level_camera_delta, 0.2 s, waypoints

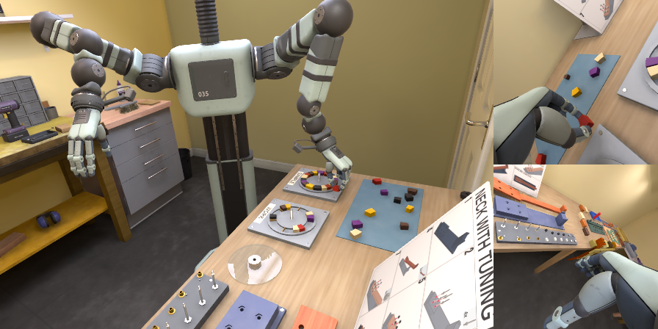R -355 254 602, 0 100 0, 1 0 -100, 81, tips 13 -10 103, 18 89 104, 3 90 105, -11 90 102. L 229 470 777, -1 100 0, -69 -1 72, 6, tips 13 -25 104, 13 -51 105, 5 -38 53, -8 -35 48. Base. Camera 526, -4 43 90, 100 9 0

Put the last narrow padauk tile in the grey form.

R499500500 L445500488500503500494t501487496i502512496m500500500r500500500 B500500500
